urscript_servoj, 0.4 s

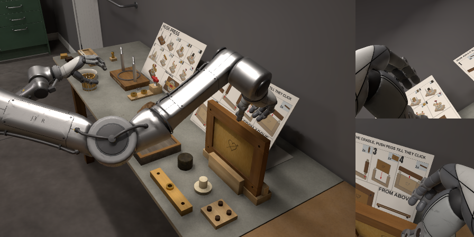R joints 54 44 -13 63 66 -74 14, 816 -402 278, -3 42 -91, 100 3 -2, 39, tips 14 22 134, 25 79 136, 7 76 134, -11 78 131. L joints -9 7 -13 128 -7 -24 11, 572 221 215, 83 -13 -54, -54 8 -84, 54, tips 13 -16 134, 25 -86 135, 6 -86 135, -11 -87 131. Torso joints 830. Base. Camera 212 -1024 791, 43 73 -53, 86 -51 0
servoj([0.9398, 0.7760, -0.2260, 1.0978, 1.1449, -1.2947, 0.2444]) # right
rq_move(159) # right
set_thumb([0.014, 0.022, 0.134]) # right
set_index([0.025, 0.079, 0.136]) # right
set_middle([0.007, 0.076, 0.134]) # right
set_ring([-0.011, 0.078, 0.131]) # right
servoj([-0.1631, 0.1205, -0.2244, 2.2374, -0.1217, -0.4178, 0.1945]) # left
rq_move(123) # left
set_thumb([0.013, -0.016, 0.134]) # left
set_index([0.025, -0.086, 0.135]) # left
set_middle([0.006, -0.086, 0.135]) # left
set_ring([-0.011, -0.087, 0.131]) # left
set_torso([0.830])
set_base([0.000, 0.000, 0.0000])

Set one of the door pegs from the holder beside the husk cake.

rq_move(77) # right
set_thumb([0.009, -0.010, 0.133]) # right
set_index([0.016, 0.113, 0.134]) # right
set_middle([0.006, 0.047, 0.086]) # right
set_ring([-0.011, 0.043, 0.072]) # right
set_index([0.025, -0.085, 0.135]) # left
set_base([0.000, 0.000, -0.0003])
